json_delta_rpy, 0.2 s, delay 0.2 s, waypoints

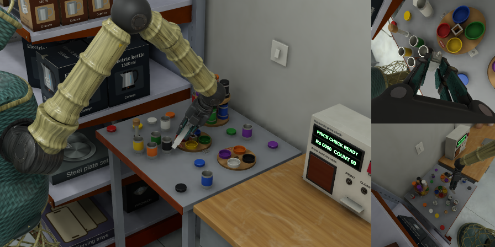R 649 -291 124, -8 52 -85, 41 -76 -50, 21. Base. Camera -626 -1546 1223, 61 60 -51, 70 -71 1

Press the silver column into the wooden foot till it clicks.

{"arm": {"position": {"x": 28.3, "y": 7.0, "z": 5.0}, "rotation": {"roll": 1.8, "pitch": -12.9, "yaw": 11.5}, "grip": 0.00}, "base": {"forward": 0.2, "left": 0.0, "turn_left": 0.0}}
